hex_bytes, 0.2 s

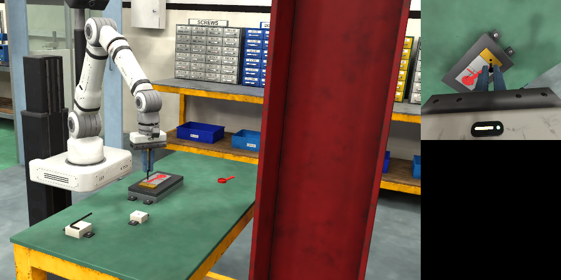R -185 469 1316, 0 100 0, -89 0 -46, 9. Base. Camera 573, 1 27 96, 100 -5 0

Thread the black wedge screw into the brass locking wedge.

8127F882A7E87F37FCFF3800800800
